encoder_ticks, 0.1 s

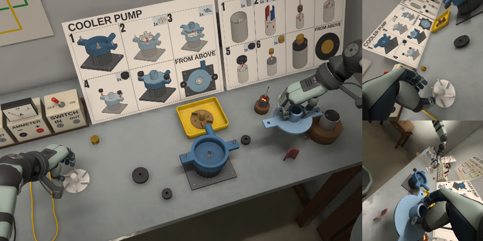R joints 139 32 33 88 14 -55 -91, 520 -162 163, -1 -1 -100, 10 100 -1, 26, tips 14 18 105, 18 57 105, 3 57 106, -10 51 102. L joints 144 66 25 88 36 -24 -89, 523 421 66, 0 -1 -100, -88 47 -1, 31, tips 13 -17 104, 18 -61 106, 3 -61 105, -10 -61 102. Torso joints 631. Base. Camera 83 206 863, 55 -10 -83, -19 -98 0
3635,2414,2419,3047,2210,1418,1014,26,14,18,105,18,57,105,3,57,106,-10,51,102,3683,2796,2328,3055,2456,1771,1040,31,13,-17,104,18,-61,106,3,-61,105,-10,-61,102,631,0,0,2048

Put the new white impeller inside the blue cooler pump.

3635,2414,2419,3047,2210,1418,1015,12,14,38,99,17,47,102,4,48,102,-10,51,102,3683,2795,2329,3056,2456,1771,1042,32,13,-17,104,18,-61,106,3,-61,105,-10,-61,102,631,0,0,2048
